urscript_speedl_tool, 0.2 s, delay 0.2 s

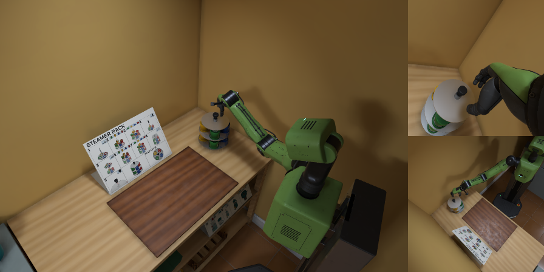R 135 981 1249, -1 98 18, -7 -18 98, 53, tips 14 13 124, 24 81 125, 6 81 125, -10 40 66. Base. Camera 1259, 3 69 73, 100 -4 0

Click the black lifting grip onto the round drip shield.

speedl(in_tool([-0.057, -0.112, -0.105, -0.19, 0.00, 0.02]), a=5)
rq_move(81)
set_thumb([-0.002, -0.009, 0.000])
set_index([0.000, 0.010, 0.000])
set_middle([0.000, 0.009, 0.001])
set_ring([0.000, 0.000, 0.000])
set_base([0.000, 0.000, 0.00])
